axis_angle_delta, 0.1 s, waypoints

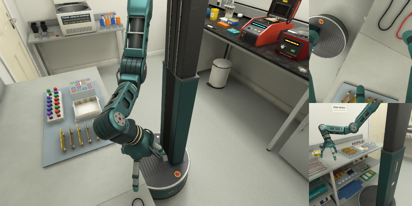R 257 429 137, 0 0 -100, 100 0 0, 148, tips 0 -84 153, 73 42 153, -73 42 153. Base. Camera 339 756 705, -28 -70 -65, -93 38 0

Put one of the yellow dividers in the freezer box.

position: -0.1 0.0 0.1; rotation: -0.14 -0.96 0.25 0.1
base: 0.0 0.0 -1.9
